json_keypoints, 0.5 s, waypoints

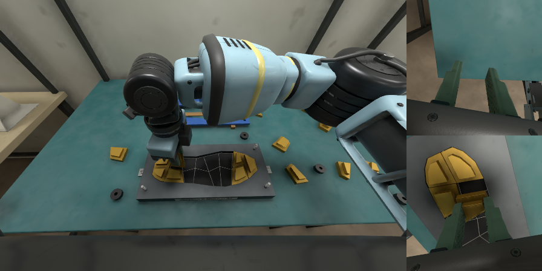R 394 70 67, 0 -2 -100, 99 -14 0, 25. L 317 456 126, -1 0 -100, -17 -99 0, 32. Base. Head 0 52. Camera 211 1 388, 62 0 -78, 0 -100 0
{"right": {"points": [393.6, 72.5, 187.4, 371.4, 73.1, 67.3, 416.3, 66.9, 67.5]}, "left": {"points": [318.5, 455.8, 246.5, 312.9, 430.9, 126.4, 321.7, 481.7, 126.5]}, "base": [0.0, 0.0, 0.000], "head": [0.000, 0.900]}

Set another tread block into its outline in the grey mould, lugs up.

{"right": {"points": [394.2, 72.6, 181.4, 378.1, 73.4, 61.3, 411.1, 68.5, 61.5]}, "left": {"points": [318.7, 455.2, 246.3, 312.9, 430.4, 126.2, 321.7, 481.2, 126.3]}, "base": [0.1, -0.2, 0.000]}
